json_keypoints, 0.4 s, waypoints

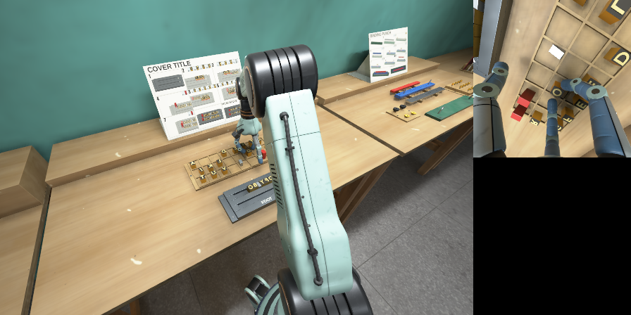R 361 -359 44, -13 6 -99, 90 -42 -15, 72, tips 0 -82 147, 21 12 147, -21 13 147. Base. Camera 28 146 577, 45 -57 -69, -78 -62 0
{"arm": {"points": [377.1, -366.1, 163.0, 319.9, -339.7, 51.1, 402.2, -378.1, 37.6], "thumb": [0.0, -82.1, 146.5], "index": [21.4, 12.4, 146.8], "middle": [-21.2, 12.8, 146.8]}, "base": [0.0, 0.0, 0.000]}

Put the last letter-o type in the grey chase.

{"arm": {"points": [374.5, -371.0, 204.6, 328.7, -326.3, 93.2, 393.4, -389.4, 78.9], "thumb": [0.0, -81.8, 146.7], "index": [21.6, 12.7, 146.9], "middle": [-21.7, 13.3, 146.8]}}
